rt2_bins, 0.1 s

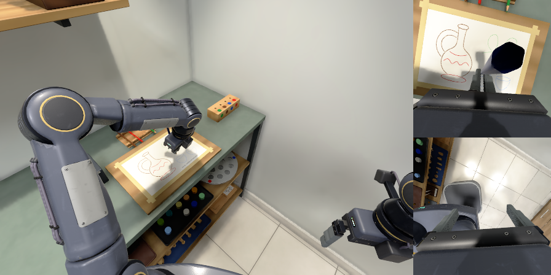R 241 -271 165, 0 0 -100, 0 -100 0, 110. L 514 235 64, 13 32 -94, 92 -39 0, 6. Base. Camera 51 16 627, 69 14 -71, 20 -98 0

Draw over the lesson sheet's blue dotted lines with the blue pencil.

0 128 128 128 128 128 128 0 128 128 124 128 128 128 255 128 128 128
